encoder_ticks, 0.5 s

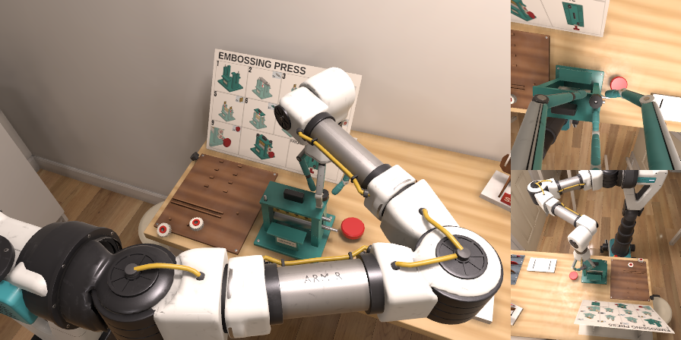R joints 88 71 -84 126 90 -93 169, 472 -330 147, 0 0 -100, -41 -91 0, 43, tips 0 -28 200, 24 14 200, -24 13 199. Torso joints 372. Base. Camera -126 -468 936, 59 30 -75, 35 -93 -9
3044,2858,1091,3478,3073,995,3968,43,0,-28,200,24,14,200,-24,13,199,372,0,0,2048

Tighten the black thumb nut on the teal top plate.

3038,2857,1111,3476,3081,982,3538,43,0,-28,200,24,13,200,-24,13,199,372,0,0,2048
